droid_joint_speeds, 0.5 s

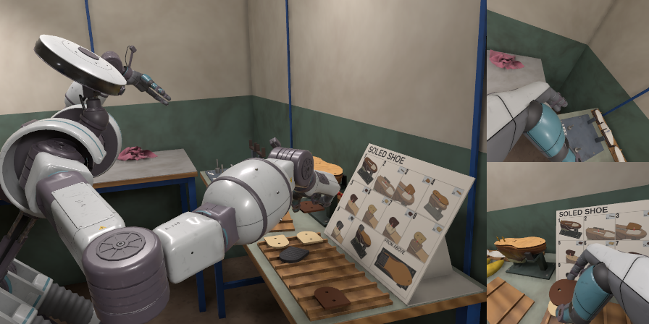R joints 99 67 -59 115 85 -48 52, 728 -190 137, -7 64 -76, 99 10 0, 35, tips 21 19 153, 21 94 154, 9 56 79. L joints -30 55 118 127 86 -92 106, 359 663 395, 77 -28 -58, -11 -94 31, 119, tips 21 14 152, 30 -130 154, 6 -130 154. Torso joints 295. Base. Camera 383 -1265 531, 15 96 -23, 98 -17 -6

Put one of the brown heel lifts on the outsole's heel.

[0.24, -0.44, -0.05, -0.10, -0.29, -0.24, 0.39, 0.83, 0.000, 0.000, 0.000, 0.000, 0.000, 0.000, 0.000, 0.000, 0.000, 0.00, 0.00, 0.00, 0.00, 0.00, 0.00, 0.00, 0.00, 0.000, 0.000, 0.000, 0.000, 0.000, 0.000, 0.000, 0.000, 0.000, 0.000, 0.000, 0.000, 0.000]
